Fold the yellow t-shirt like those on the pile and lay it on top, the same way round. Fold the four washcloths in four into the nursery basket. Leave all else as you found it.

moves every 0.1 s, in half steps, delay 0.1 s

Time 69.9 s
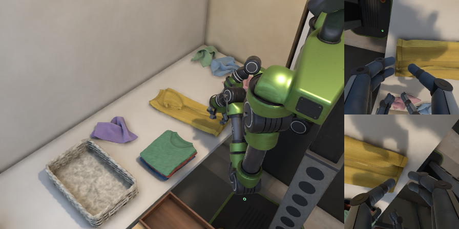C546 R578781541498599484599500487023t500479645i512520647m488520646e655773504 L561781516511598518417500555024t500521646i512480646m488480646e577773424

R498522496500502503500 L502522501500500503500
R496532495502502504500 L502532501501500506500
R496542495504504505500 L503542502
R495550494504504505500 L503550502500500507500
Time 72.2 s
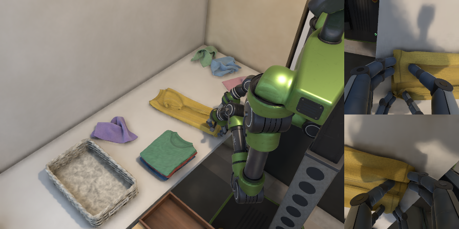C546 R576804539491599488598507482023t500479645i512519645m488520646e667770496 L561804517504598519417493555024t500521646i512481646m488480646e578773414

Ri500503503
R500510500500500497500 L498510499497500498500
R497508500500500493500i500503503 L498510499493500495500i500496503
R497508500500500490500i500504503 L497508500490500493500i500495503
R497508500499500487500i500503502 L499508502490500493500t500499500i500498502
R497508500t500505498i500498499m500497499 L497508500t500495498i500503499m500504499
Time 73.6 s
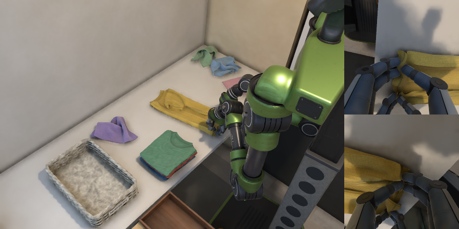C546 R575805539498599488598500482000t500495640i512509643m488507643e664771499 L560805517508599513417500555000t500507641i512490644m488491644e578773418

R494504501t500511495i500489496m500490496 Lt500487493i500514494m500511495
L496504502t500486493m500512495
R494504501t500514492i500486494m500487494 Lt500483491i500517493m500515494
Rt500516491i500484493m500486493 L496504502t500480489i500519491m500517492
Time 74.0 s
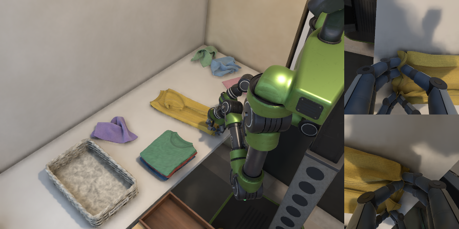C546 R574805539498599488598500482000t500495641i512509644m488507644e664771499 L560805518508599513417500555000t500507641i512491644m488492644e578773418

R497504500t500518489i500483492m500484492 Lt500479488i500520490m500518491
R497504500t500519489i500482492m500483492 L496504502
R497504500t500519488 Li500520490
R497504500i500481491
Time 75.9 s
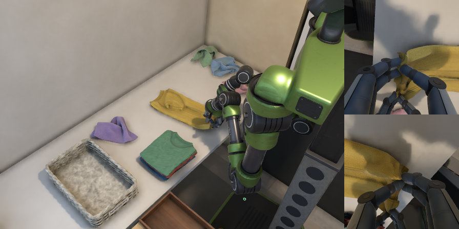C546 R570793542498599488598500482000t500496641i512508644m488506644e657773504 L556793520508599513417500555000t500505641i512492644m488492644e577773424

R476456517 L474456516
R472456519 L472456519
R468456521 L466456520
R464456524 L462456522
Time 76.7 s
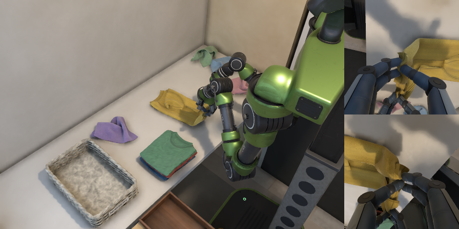C546 R560779548498599488598500482000t500496641i512508644m488506644e640773514 L546779526508599513417500555000t500505641i512492644m488492644e574772439

R455474529 L455474529
R455480529 L456480528
R457486531 L455486529500500500500
R457490531500500500500 L455492529
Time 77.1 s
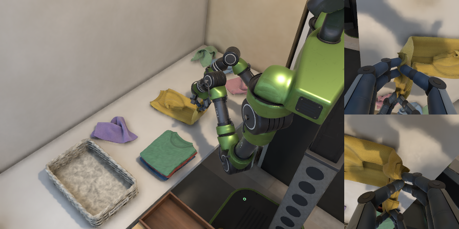C546 R553776553498599488599500483000t500496641i512508644m488506644e632772519 L539775531508599513417500555000t500505641i512492644m488492644e570771446

R455494529 L455494529498500499500
R454494531498500499500 L452494530500500497500
R451496532 L451496532
R450496533497500498500 L448496532498500496500
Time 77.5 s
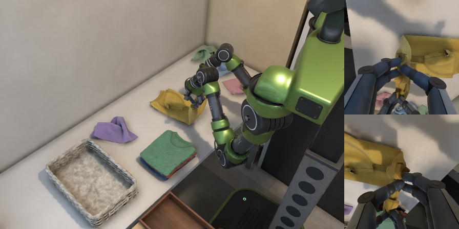C546 R546775558498599488599500483000t500496641i512508644m488506644e625770524 L532774536509599512417501555000t500505641i512492644m488492644e567769452

R450496533 L447496534498500496500
R449496535497500498500 L447496534496500495500
R449498535497500498500 L450498533496500495500
R450498533498500496500 L450498533496500495500
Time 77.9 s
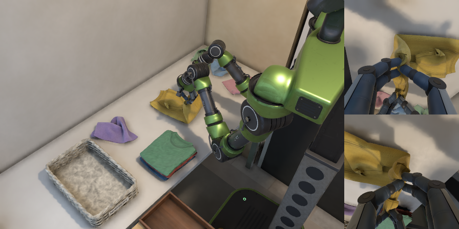C546 R538774563500599486599498483000t500496641i512508644m488506644e617767529 L524774541512599511417504556000t500505641i512492644m488492644e562766458

R451498532498498496500 L451498532496500495500
R453498533498498496500 L451498532496500495500
R453500533497498498500 L451500532496500495500
R453504533495500497500 L452504530497500493500
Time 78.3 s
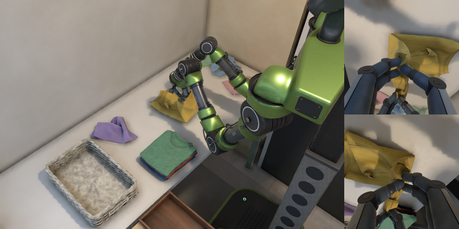C546 R530774568502599484599495484000t500496641i512508644m488506644e610763533 L516774546515599508417508555000t500505641i512492644m488492644e557762465

R454510531495500497500 L452510530497500493500
R454516531496500495500 L452516530497500493500
R454522531496498495500 L452520530496500492500
R454526531496498495500 L452526530496500492500
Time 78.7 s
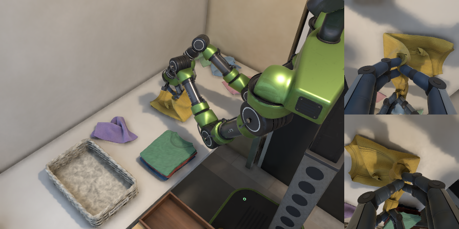C546 R523775573505598482598492484000t500496641i512508644m488506644e603759538 L509775551519598506418512555000t500505641i512492644m488492644e551758470

R454530531496498495500 L452530530496500492500
R455532529495498494500 L455532529496500492500
R456534528493498495500 L456534528495500494500i500520490
R460534526493498495500 L460534526493500493500
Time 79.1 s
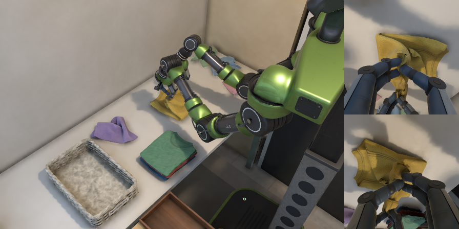C546 R516780578509597479598488486000t500496641i512508644m488506644e597754542 L501780555524597503418518555000t500505641i512492645m488492644e546753474

R463534525495498497500 L464534524496500492500t500480488
R467534523496498495500 L467534523496498492500
R469534520496498495500 L469534520496498492500
R470534518496498495500 L470534518496498492500
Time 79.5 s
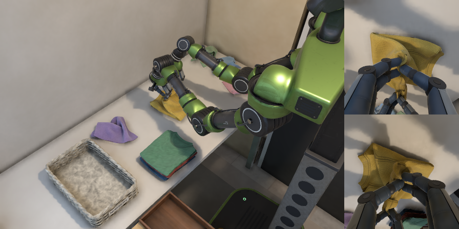C546 R510785582512596476598485487000t500496641i512508644m488506644e592748546 L495785559528596500419523554000t500505641i512492645m488492644e541747479

R472538519495500494500 L470536518496500492500
R472540519495500494500 L473540518495500494500
R473540518495500494500 L473542518495500494500
R474540516495500494500 L474542516495500494500
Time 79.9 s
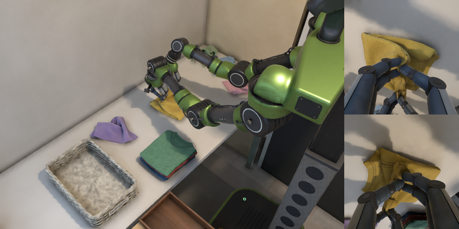C546 R506791585515595473597481488000t500496641i512508644m488506644e587741549 L491791562532595498420528553000t500505641i512492645m488492644e537741483

R478538514496500495500 L477538516497500493500
R482534512496500495500 L482534512496500495500
R489526509498500496500 L487526508498500496500
R493518507 L491518506
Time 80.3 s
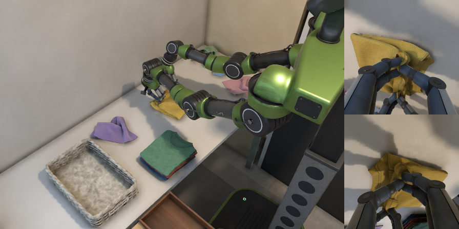C546 R502797587519594470597477489000t500496641i512508644m488506644e581732553 L487797565536593495421533553000t500505641i512492645m488492644e532732487

hold
hold
L501502498500500500500
R501500498500500500500 L501500498
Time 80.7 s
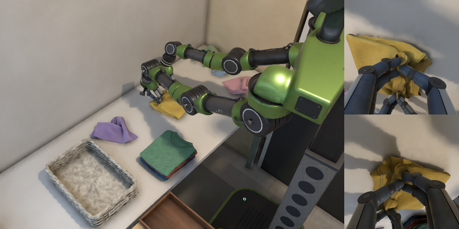C546 R501799588519593470597476489000t500496641i512508644m488506644e578727555 L486799565536593495422534552000t500505641i512492645m488492644e530728490

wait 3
Rt500518490i500483492m500485493 Lt500482490i500518491m500517492
Rt500514493i500486494m500488495 Lt500485492i500516492m500514493
R501500498t500512494i500487495m500490495 Lt500486493i500514493m500513494
Rt500507497i500491497m500494497 L500498500t500491496i500510495m500509496
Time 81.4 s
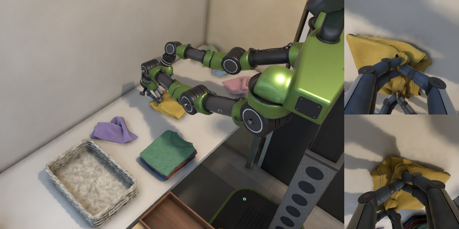C546 R501799588520593470597476489000t500496641i512508645m488506644e578727555 L486799565536593494422534552000t500505641i512492645m488492644e530727490

R500498500t500496502i500501500m500503501 Lt500503502i500500499m500499500
R500496500t500489504i500507501m500509502 L498496499t500511504i500493502m500493502
Rt500487504i500508502m500510503 L498496499t500513504i500492502m500491502
R500494500t500487503i500510502m500511502 L498496499t500514503i500490502m500490502
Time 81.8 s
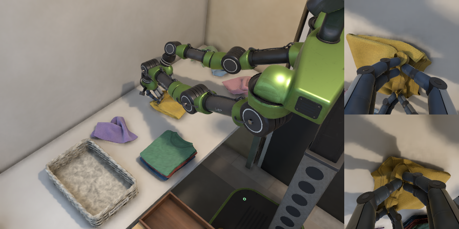C546 R501799588520593470597476489005t500489644i512511645m488511645e578726556 L486799566536593494422534552006t500511644i512488646m488489646e530727490

R499494502t500494501i500505501m500506501 L497494500t500506501i500495500m500494500
R497494500t500494500i500506500m500506500 Lt500505500i500495500m500494500
R497492500t500497500m500503500 L497494500t500503500i500496500
R499492502t500495500i500506500m500505500 L499492502t500504500i500495500m500495500
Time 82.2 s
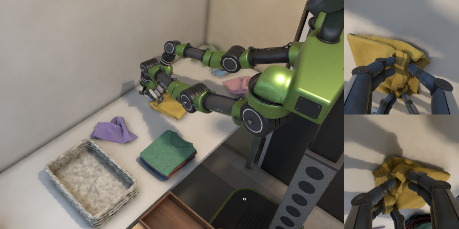C546 R500798589520593470597476489023t500479646i512519647m488520647e577725556 L485798566536593494422534552024t500521645i512481647m488480646e529726491

R500490500 L499490502t500503500i500496500
R499486502502500501500 L499484502502500501500
R499478502502500504500t500498500m500502500 L497478500502500504500t500502500m500498500
R499466502505500506500i500501500 L497466500506500509500t500501500i500499500
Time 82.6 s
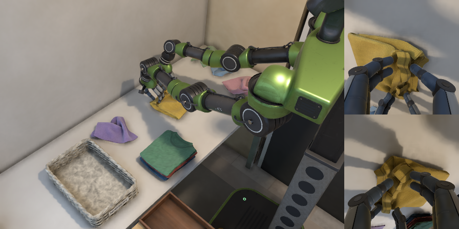C546 R500796589519594470597477489031t500475646i512524647m488523647e577724556 L485796566536593495422533552031t500525645i512476647m488476646e529725491

R500456500508502510500 L498456499508500513500
R500448500510502514500 L500448500510500514500
R501446498510502514500i500501500 L501446498511500515500t500501500i500499500
R501452498510502514500 L501450498511500515500
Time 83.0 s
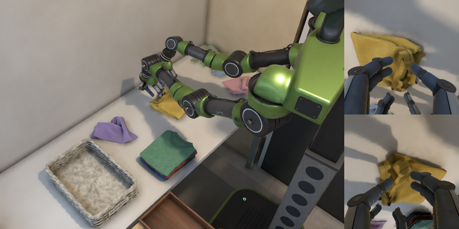C546 R499790589514595474598482488033t500474646i512524647m488524647e580731554 L484790567530595498420526554033t500526646i512476647m488475646e531731488

R501460498508502513500 L501460498510500514500
R503472495508504510500 L505472496508500513500
R509480491506504509500 L510482492508500510500
R519488487505504506500 L519490484508500510500
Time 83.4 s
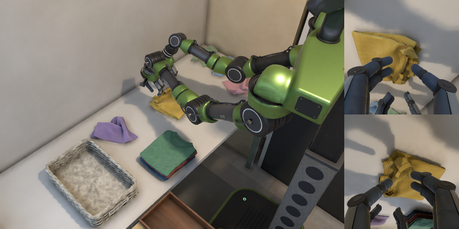C546 R499784589507597478598490486033t500474646i512525647m488524647e584737552 L484784567523597504418517555034t500526646i512475647m488475646e534737485

R528492481505502506500t500499500m500501500 L527492480507500507500
R537494475504502505500 L537494472507500507500
R543494469504502505500 L543494469507500507500
R550494464504504505500 L551494462506500509500
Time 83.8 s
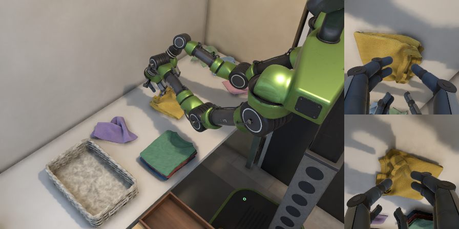C546 R503783587503598481598493484034t500473646i512525647m488525647e588743549 L488783564518598507417511555034t500526646i512475647m488475646e539744481

R555494460504504505500 L555494460504500508500
R559496458504504505500 L559496458505500506500
R562496458502504504500 L560496457505500506500m500499500
R562498458502504504500 L560498457505500506500
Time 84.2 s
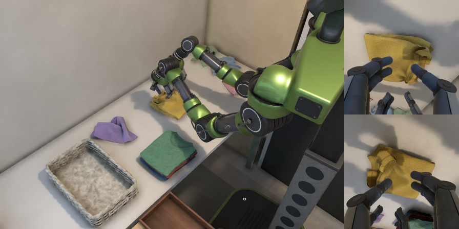C546 R511782581500598483598497482035t500473646i512525647m488525647e596752543 L496782559514598510417506555034t500526646i512475647m488475646e545752474

R560498459 L560498457504500505500
R558498460503502502500 L556498459504500505500
R554498462503502502500 L554498462
R549498466 L549498466503500502500
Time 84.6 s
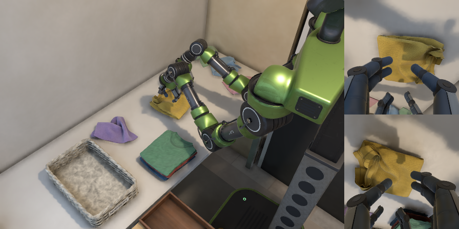C546 R520781575498599484598499480035t500473646i512525647m488525647e604759538 L505781552511599513417502555035t500526646i512475647m488474646e552759467

R541498470i500501500m500501500 L541498470t500501500i500499500
R531498477499502502500 L531498477502500501500
R521500483 L523500484
R514500490 L514500490
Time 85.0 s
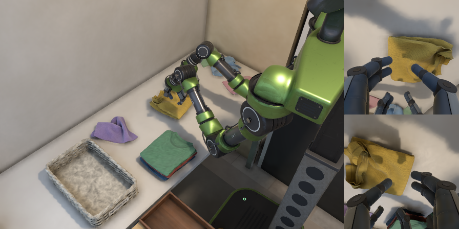C546 R526781571497599485598500479035t500473646i512526647m488526647e610763534 L510781548510598514417500555036t500527646i512474647m488474646e556763462

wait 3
L501500498
hold
hold
R503500500 L503500500 B500500501
R505500503 L505500503502502501500 B500500503
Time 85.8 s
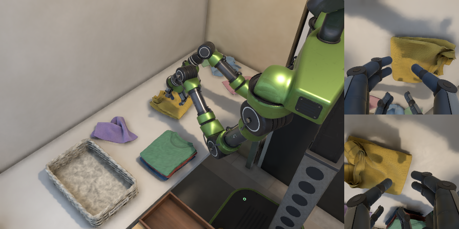C546 R527781571496599484598500479036t500473646i512526647m488526647e611764533 L512781548510598514417500555036t500527646i512474647m488474646e557764461

R510500507500502500500 L509500509 B500500505
R515500510500504500500 L511500512500504500500 B500501506
R520500514 L516500516500504500500 B500501508
R522500518503506500500 L518500520500504500500 B499501510
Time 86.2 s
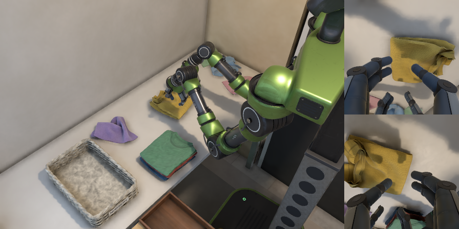C546 R526781570496599484598500479036t500473646i512526647m488526647e611764533 L511781547510598515417500555036t500527646i512474647m488474646e557763461

R527500521503506500500 L522500525500506500500 B499501512
R530500526500508500500 L526500528500506500500 B499502513
R534500529500508500500 L529500532500508500500 B500502515
R536500533500508500500 L529500535500508500500 B500502516
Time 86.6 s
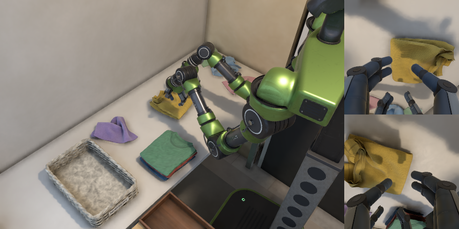C546 R526781570497599485598500479036t500473646i512526647m488526647e610765532 L511781547510598514416500555036t500527646i512474647m488474646e557763460

R539500535500508500500 L533500540500510500500 B500501518
R545500537500510500500 L535500544502510501500 B499502519
R548500539500510500500 L538500546502510501500 B499502521
R552500541500512500500 L542500549502512501500 B499502521
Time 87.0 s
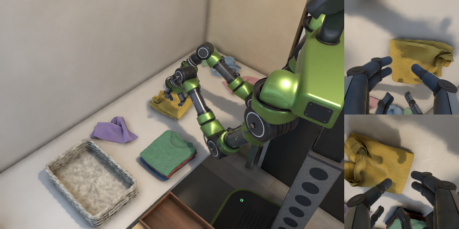C546 R525781569496599485598500480036t500473646i512526647m488526647e608765532 L510781546510599514416500555036t500527646i512474647m488474646e558761459

R552500544500512500500 L542498549500512500500 B499502522
R554500548500512500500 L545500554500512500500 B499503523
R556500549500512500500 L547500555500512500500 B499503524
R556500549501512498500 L546500557500512500500 B499502525
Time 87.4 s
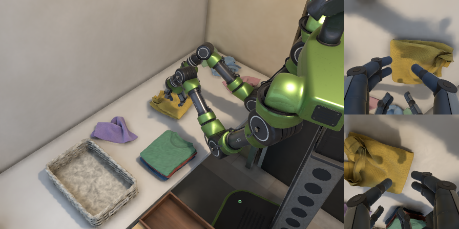C546 R525781569496599484598500480036t500473646i512526647m488526647e607767530 L510781546509599514416500554036t500527646i512474647m488474646e558759458

R558500550501514498500 L547498558500514500500 B499502526
R559500551501514498500 L549500559500514500500 B499503526
R561500553500514500500 L549500559501514498500 B499503525
R559500551500514500500 L549500559503514500500 B499502525
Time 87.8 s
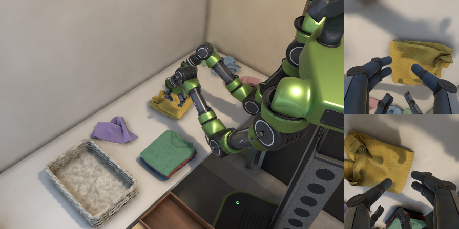C546 R525781569497599484598500480036t500473646i512526647m488526647e605767529 L510781545509599514416500554036t500527646i512474647m488474646e559757457

R561500553500514500500 L549498559503514500500 B499502526
R561500553500514500500 L551500560502514501500 B500503526
R559498551500514500500 L549500559500514500500 B500503525
R557500547501512498500 L547500558500512500500 B499502524
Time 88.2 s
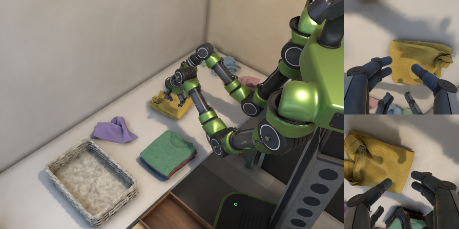C546 R525781569496599484598500480036t500473646i512526647m488526647e603768528 L510781545509598515416500554036t500527646i512474647m488474646e560754456

R557500547501512498500 L546500557500512500500 B499502524
R557500547501512498500 L547498555500512500500 B499502523
R553500547502512501500 L544498553502512501500 B499503522
R549500545500512500500 L539500549500512500500 B499502521
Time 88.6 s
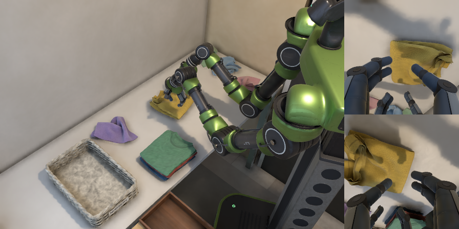C546 R525781569497599484598500481036t500473646i512526647m488526647e601769526 L510781545509599514416500554036t500527646i512474647m488474646e560751456

R547500541500510500500 L538500546502512501500 B499502520
R546498539500510500500 L537500545500510500500 B500502519
R542500537500510500500 L536500543500510500500 B500502517
R539500532 L532498537501508498500 B500502516
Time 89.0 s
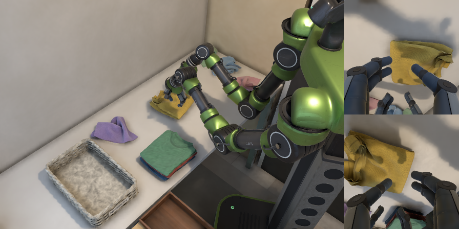C546 R525781569497599484598500481036t500473646i512526647m488526647e600770524 L510781545509599514416500554036t500527646i512474647m488474646e561748455

R535500530501508498500 L530500533501508498500 B499501515
R533500526501508498500 L527498531502508501500 B499501513
R530498523 L525498527 B499501511
R525500520500506500500 L520500524500506500500 B500501509
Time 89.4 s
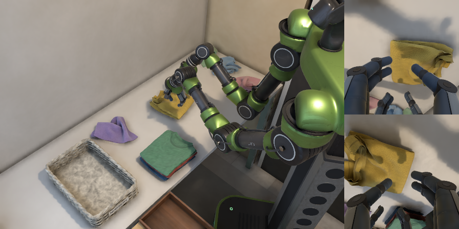C546 R525781569497599484598500481036t500473646i512526647m488526647e598770523 L510781546510598514416500554036t500527646i512474647m488474646e562745455

R520500517 L516500516500504500500 B500501507
R516500512502504501500 L512500514 B500501506
R511500508 L510500510
R509498504 B500500502
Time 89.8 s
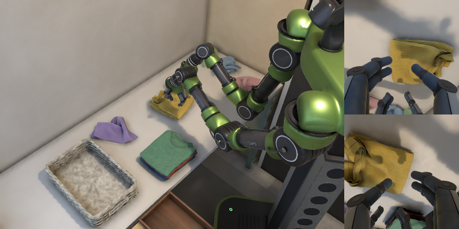C546 R525781569497599484598500480036t500473646i512526647m488526647e598770523 L510781546510599514416500555036t500527646i512474647m488474646e563744455

hold
hold
hold
hold
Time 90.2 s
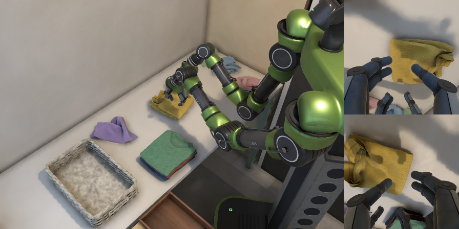C546 R526781570497599485598500480036t500473646i512526647m488526647e598770522 L511781547509599514416500554036t500527646i512474647m488474646e563744456

R502502497502502501500i500499500m500499500 L504502498t500499500i500501500
R505506496500504503500t500501500 L505506496500500503500
R506512495502508504500 L508514496502498504500t500496499i500504499m500503499
R509520494503510507500i500499500m500498500 L510520492504498508500t500499500i500501500m500500501
R512528494503514510500t500501500i500499500 L513526492506498509500t500496499i500503499m500502500
